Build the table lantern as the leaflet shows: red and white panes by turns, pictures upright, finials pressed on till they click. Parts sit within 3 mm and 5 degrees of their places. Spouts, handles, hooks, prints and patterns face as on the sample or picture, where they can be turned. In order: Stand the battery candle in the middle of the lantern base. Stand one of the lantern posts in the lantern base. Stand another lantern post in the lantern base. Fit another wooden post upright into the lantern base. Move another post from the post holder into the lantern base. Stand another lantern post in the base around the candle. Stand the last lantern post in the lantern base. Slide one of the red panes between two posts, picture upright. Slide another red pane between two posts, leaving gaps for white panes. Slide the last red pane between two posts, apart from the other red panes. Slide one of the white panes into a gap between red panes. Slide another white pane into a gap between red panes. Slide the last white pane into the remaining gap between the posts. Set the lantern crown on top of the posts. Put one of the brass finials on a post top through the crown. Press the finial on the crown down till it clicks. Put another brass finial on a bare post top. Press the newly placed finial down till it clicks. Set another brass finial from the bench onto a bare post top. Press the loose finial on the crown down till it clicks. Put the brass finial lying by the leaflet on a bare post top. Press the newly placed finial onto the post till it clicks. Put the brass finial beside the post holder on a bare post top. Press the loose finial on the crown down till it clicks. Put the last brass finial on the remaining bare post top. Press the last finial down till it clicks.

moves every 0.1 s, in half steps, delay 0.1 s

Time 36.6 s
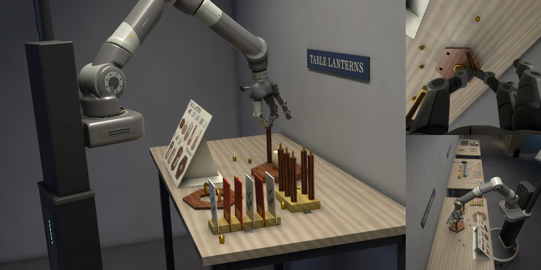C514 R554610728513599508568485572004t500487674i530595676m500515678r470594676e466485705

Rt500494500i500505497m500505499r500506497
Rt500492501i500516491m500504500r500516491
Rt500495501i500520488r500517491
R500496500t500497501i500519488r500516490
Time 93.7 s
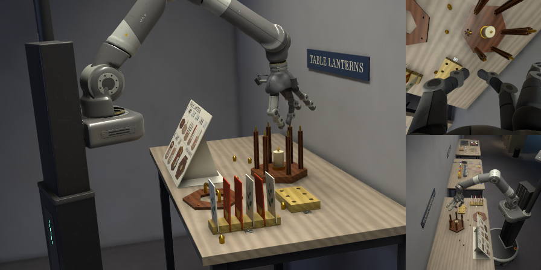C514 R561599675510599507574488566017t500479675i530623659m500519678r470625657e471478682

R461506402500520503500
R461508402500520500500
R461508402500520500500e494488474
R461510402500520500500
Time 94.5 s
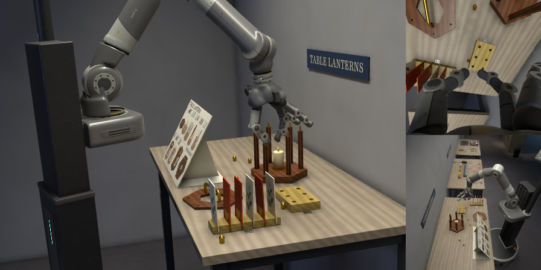C514 R544603632511599505591488541017t500479675i530623659m500519678r470625657e468473668

R462510403500518500500
R462512403500518500500
R462516403500520500500
R468526417500518500500e522516471
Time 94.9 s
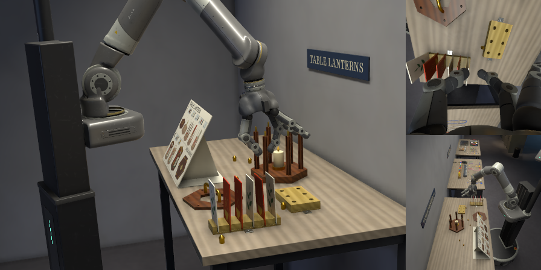C514 R536605610512599504596487527017t500479675i530623659m500519678r470625657e470474659

R475540437498512501500
R484540463498506501500
R493532485500504500500
R497520497
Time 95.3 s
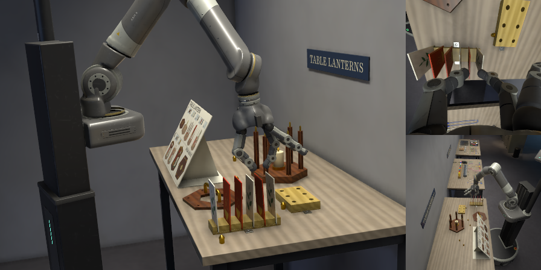C514 R532613601512599503597488520017t500479675i530623659m500519678r470625657e475478654

hold
hold
hold
hold
Rt500501500i500502498m500497499
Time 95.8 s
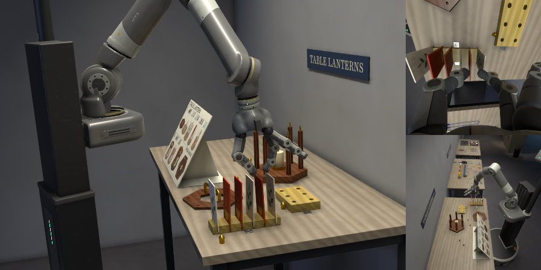C514 R532614601512599503597488520017t500479675i530623659m500519678r470625657e476479654

Rt500506498i500499500m500489496r500496503
Rt500502500i500502498m500497499r500499500
Rt500507498i500500499m500490497r500496503
Rt500500501i500505496m500501501r500502498
Rt500505498i500502498m500493498r500498502
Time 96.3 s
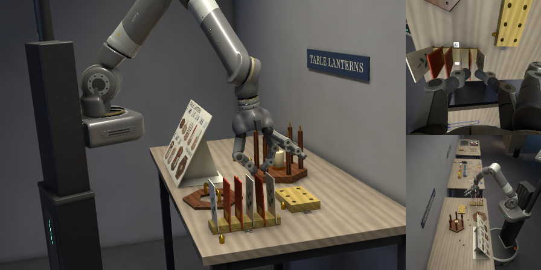C514 R532614601512599503597488520004t500483674i530619662m500511675r470621659e476479654

Rt500497502i500505496m500507503r500503498
Rt500497501i500505496
hold
R500508500
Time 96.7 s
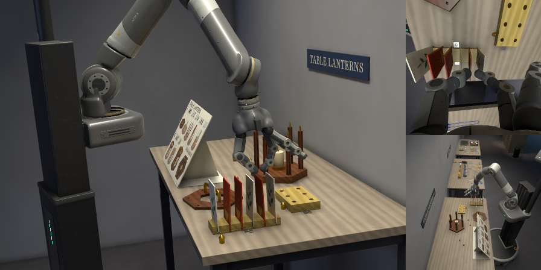C514 R532614601512599503597488520010t500482675i530623659m500515678r470624657e476479654

R500522500500498500500
R500530500
R499530498
R500522500
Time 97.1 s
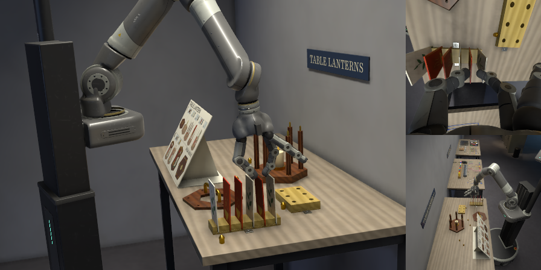C514 R532619601512599503597488521012t500481676i530625657m500517678r470624657e479481652

R500510500
hold
hold
Rt500503500m500496500
Rt500504500m500495500
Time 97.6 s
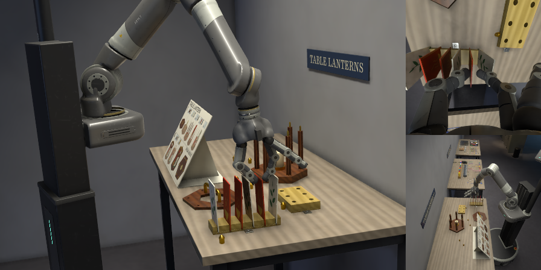C514 R532621601512599503597488521012t500481675i530625657m500517678r470624657e479482652

Rm500495500
Rt500504501m500495500
Rt500504501m500495500
Rt500505500m500495500
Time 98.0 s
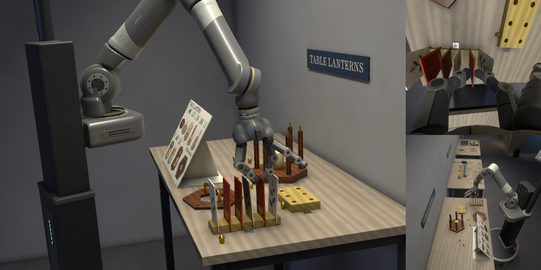C514 R532621601512599503597488521002t500485676i530625657m500511678r470624657e479482652

R500498500t500501499m500498499
R500488500t500505498i500498502m500492496r500498502
R500474500t500509496i500494505m500486493r500493506
R500452500t500512494i500493506m500482491r500493506
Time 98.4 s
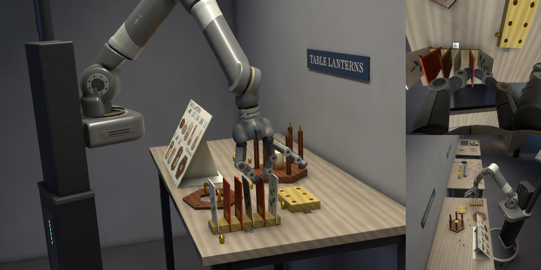C514 R532619601512599503597488521000t500487676i530624658m500509678r470624658e478480652

R498434501t500511495i500492506m500483492r500492506
R500424503t500511495i500492506m500483492r500492506
R500418506i500492506r500492506
R499416511i500492505r500492505
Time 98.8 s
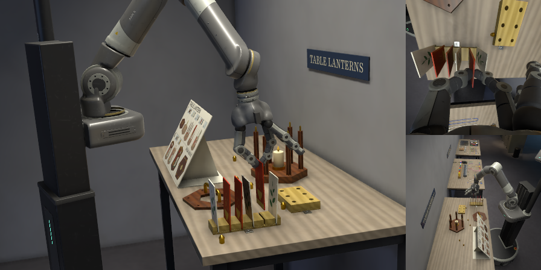C514 R532605601512599503597487521000t500488675i530614666m500509678r470613666e469473656

R497416518i500492505r500492505
R496418532i500492505r500492505e447470527
R496424548498498501500i500492505r500492504
R496444569
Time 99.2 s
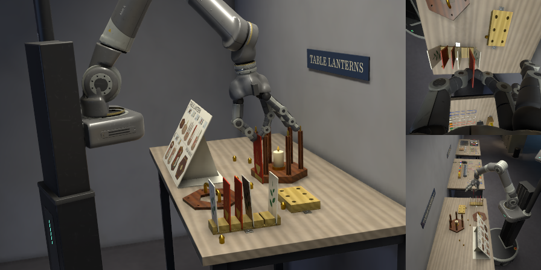C514 R531586607513599503597487521000t500488675i530604672m500509678r470604672e456466661

R496466588501498502500
R498478599501496502500i500499500r500495502
R500480608
R503480611501496502500
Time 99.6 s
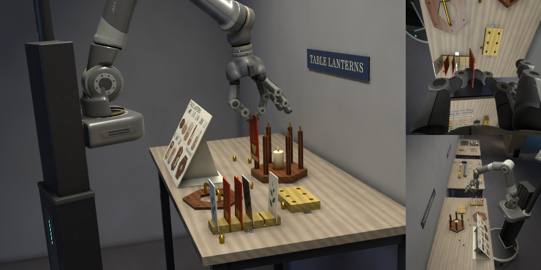C514 R530579626512599503596487523000t500488675i530599675m500509678r470597675e444462665

R506480608i500497501
R513480607
R514480609500496500500i500496501
R517478609
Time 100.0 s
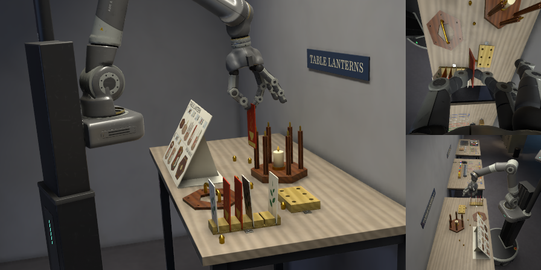C514 R532574650512599503596488525000t500488675i530597675m500509678r470595676e438460667

R520478607503496500500
R526480604
R529480604501496502500
R531480605
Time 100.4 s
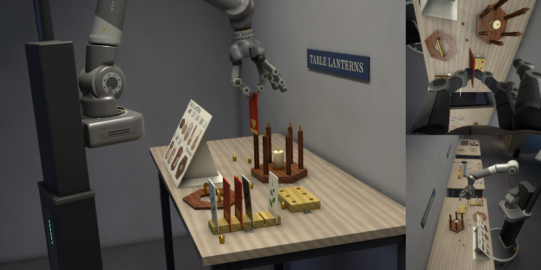C514 R537570674511599504595488527000t500488675i530594676m500509678r470595676e439461673

R534480605502498499500
R536482598502496499500
R536488588e527520548
R527510566
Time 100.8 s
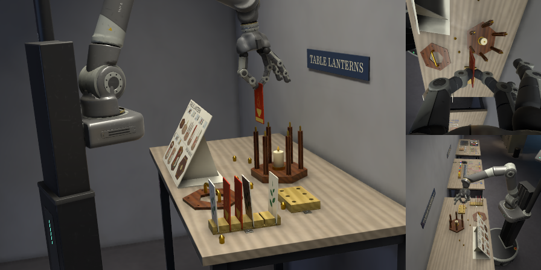C514 R544566696511599504595488530000t500488675i530594676m500509678r470595676e445465683

R516532544
R507534518
R503528503
hold
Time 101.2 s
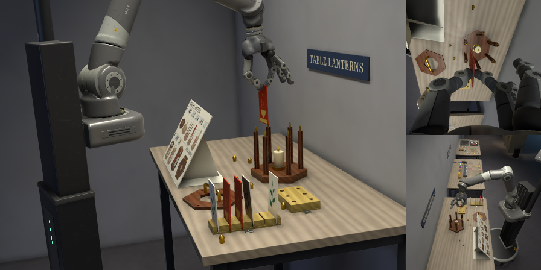C514 R548572704511599504595488530000t500488675i530594676m500509678r470595676e449468688

R499504498
hold
hold
hold
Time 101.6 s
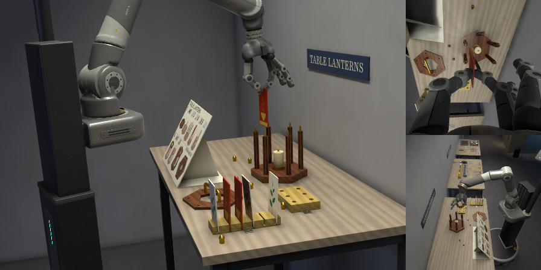C514 R548573704511599504595488530000t500488675i530594676m500509678r470595676e449468687

hold
hold
hold
hold
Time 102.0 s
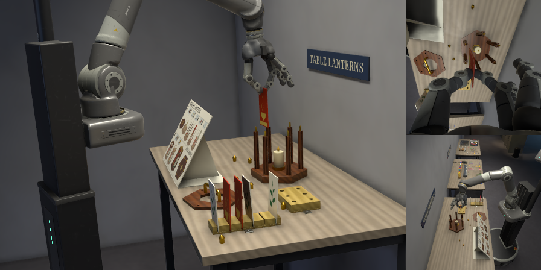C514 R548573704511599504595488530000t500488675i530594676m500509678r470595676e449468687

R490502501
R480506498
R480516498
R487524500
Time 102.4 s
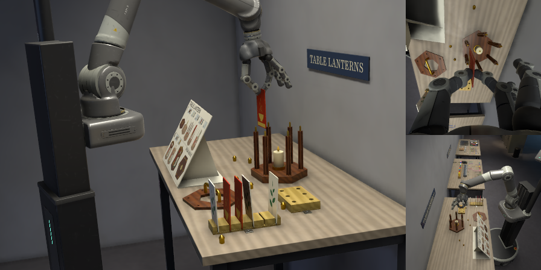C514 R545575704511599504595488530000t500488675i530594676m500509678r470595676e447467687

R496526501
R498522501
R500516500
R500514500
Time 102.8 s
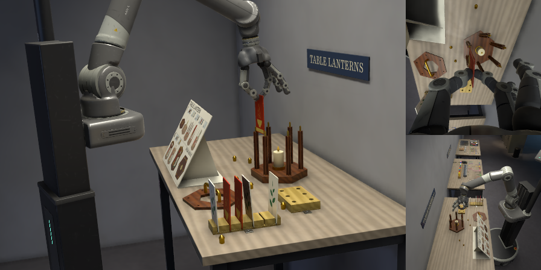C514 R544580704511599504595488530000t500488675i530594676m500509678r470595676e448467688

R500514500
R500514500
R499508498
hold
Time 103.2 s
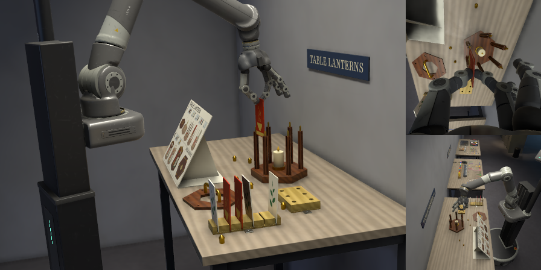C514 R544582704511599504595488530000t500488675i530594676m500509678r470595676e449468688

hold
R500510500
R500524500
R502544499500498500500
